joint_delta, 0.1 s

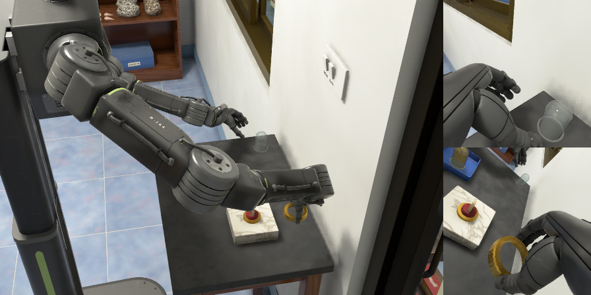R joints 60 49 -87 70 118 -48 -77, 528 -249 159, 0 0 -100, 23 97 0, 49, tips 14 9 105, 17 71 105, 4 70 105, -11 62 102, -23 65 92. L joints 4 20 -31 81 -38 -48 140, 528 227 69, 66 -28 -70, -39 -92 0, 60, tips 13 -3 104, 18 -75 105, 3 -75 105, -11 -76 102, -23 -77 91. Torso joints 920. Base. Camera 127 -1109 1088, 19 76 -62, 97 -24 0

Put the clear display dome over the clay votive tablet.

R500500500499500499500485t502535491i500478497m501487497r500499500l500500500 L565448494383471534521499t500500500i500501500m500501500r500500500l500500500 B500500500
